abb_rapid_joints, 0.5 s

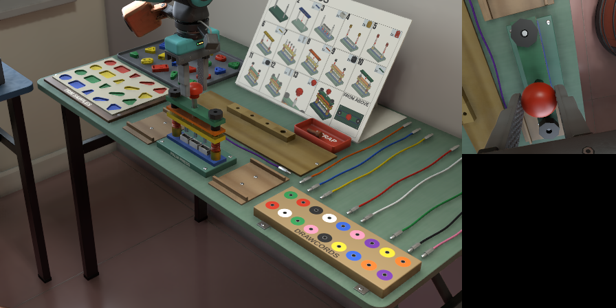R joints -4 3 104 -1 73 -89, 675 37 163, 0 -1 -100, -100 -4 0, 36. Base. Camera -114 -1031 811, 55 65 -52, 77 -64 1
MoveAbsJ [-3.8,2.9,104.0,-0.8,73.1,-88.5], vmax, fine, tool0;
g_MoveTo 36.3;
Set_base [0.0,0.0,0.0];

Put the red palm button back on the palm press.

MoveAbsJ [-3.8,2.9,104.1,-0.8,73.1,-88.6], vmax, fine, tool0;
g_MoveTo 60.3;
Set_base [0.1,0.0,0.0];
